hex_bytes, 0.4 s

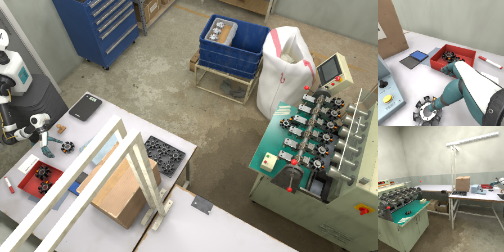R -884 1579 802, 56 81 -18, -23 -6 -97, 96, tips 15 -9 124, 21 102 125, 4 103 125, -13 103 121, -28 101 104. Base. Camera 2469, 0 85 53, 100 0 0

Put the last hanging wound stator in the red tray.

8884BA7F696D81F5E5000800800800800800800800800800800800800800800800800800800
